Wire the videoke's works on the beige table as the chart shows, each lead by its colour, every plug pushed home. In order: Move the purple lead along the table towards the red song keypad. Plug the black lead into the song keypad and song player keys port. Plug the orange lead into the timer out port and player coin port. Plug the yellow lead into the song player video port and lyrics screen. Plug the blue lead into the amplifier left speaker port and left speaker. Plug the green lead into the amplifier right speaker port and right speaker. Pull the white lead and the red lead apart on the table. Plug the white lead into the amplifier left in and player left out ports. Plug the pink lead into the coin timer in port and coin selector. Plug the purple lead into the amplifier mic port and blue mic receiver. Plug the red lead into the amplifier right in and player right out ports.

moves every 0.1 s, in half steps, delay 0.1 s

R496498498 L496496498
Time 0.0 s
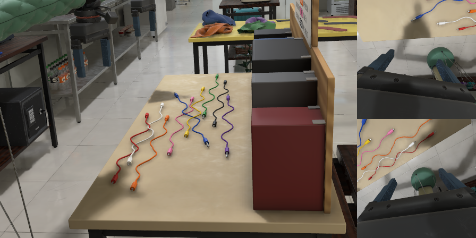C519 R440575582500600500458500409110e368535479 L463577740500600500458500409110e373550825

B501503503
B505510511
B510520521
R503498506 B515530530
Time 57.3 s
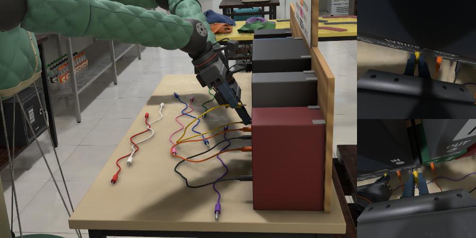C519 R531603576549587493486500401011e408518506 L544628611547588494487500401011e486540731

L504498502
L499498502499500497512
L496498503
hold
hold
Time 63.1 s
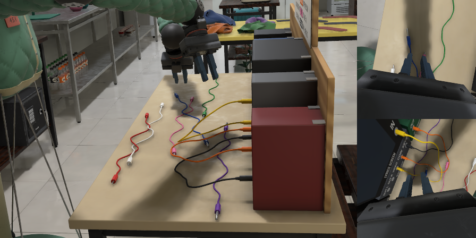C519 R517594614521586455410500457023e439512536 L494621719506587549599500489023e466540809

R483498518500518500500 L473514560502470501500e467536541
R489498512500512500500 L483508536500482500500e470558532
R491498504500508500500 L488506523500488500500e467588523
R492500503500506500500 L491502518502490501500e473580517
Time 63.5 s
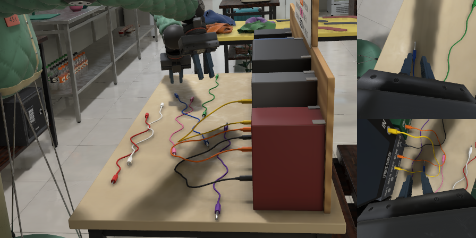C519 R514594618516586452405500469023e442512540 L489624731496587549600500508023e456551822

R495496502500504500500 L493500512e483556507
L495498504501498498500
R498496499
hold
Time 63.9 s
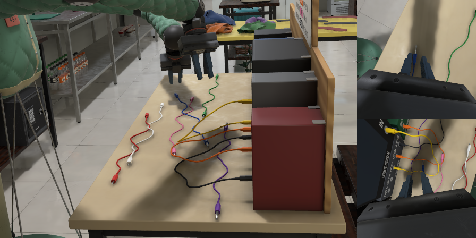C519 R514594619515586452405500470023e443512541 L488625733494587550599500511023e453557824

hold
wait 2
R497498496 L497496496e506510489
L498496495e506512489
Le506512489
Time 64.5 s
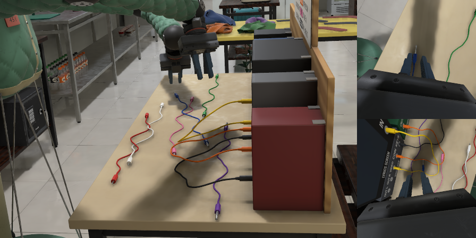C519 R514594619515586452405500470023e443512540 L488625732494587550599500511023e453558823

R497498496
hold
L496498498
L498512499
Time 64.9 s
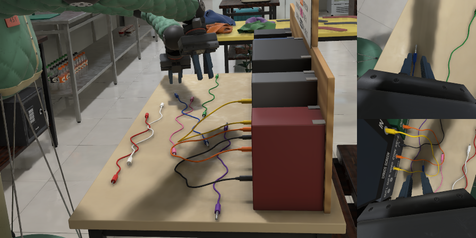C519 R514594618515586452405500470023e442512540 L489625732494587550599500511023e453559823

L497530501500498500500
L497550501
L498560499
L498552499
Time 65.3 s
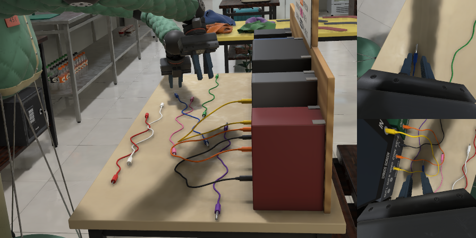C519 R514594618515586452405500470023e442512540 L488631732494587550599500512023e453562823

L498530499
hold
L496500498
L498496499500500500477
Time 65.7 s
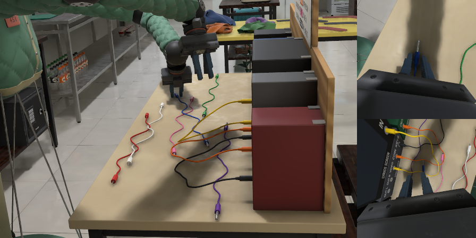C519 R514594618515586452405500470023e442512540 L489639732494587550599500512023e452565822

L498498499
hold
hold
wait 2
R497520505501510498500 L501488516500506500500
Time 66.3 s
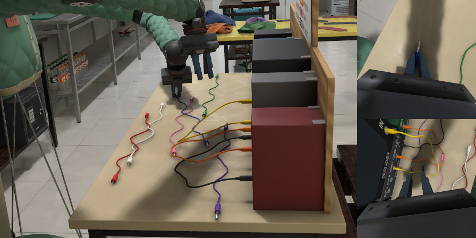C519 R514594618515586452405500470023e442512540 L489639732494587550599500512011e452565822

R498546512501520498500 L503478538500512500500
R499574520500530500500 L506476557500518500500
R499586524500536500500 L507480569500520500500e467468546
R498592526500538500500 L507488572501522498500e464468547
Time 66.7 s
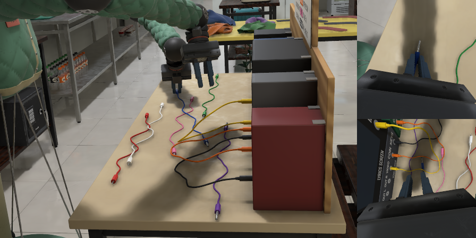C519 R514603621509586450402500482023e446518544 L489636739497587550600500505011e448562828

R497590523500538500500 L508492570501522498500
R498574517500530500500 L505494555500518500500
R499550511501522498500 L505494539500512500500
R497524505501512498500 L500496521500508500500
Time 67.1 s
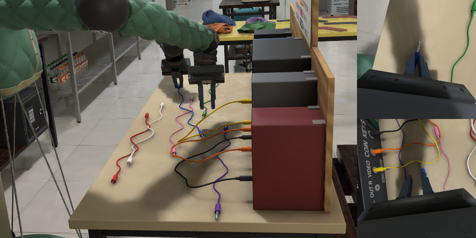C519 R514621626496586449400500508023e452531552 L491635753505587550599500490011e440556838

R496512503 L500496509
L498496504
hold
hold
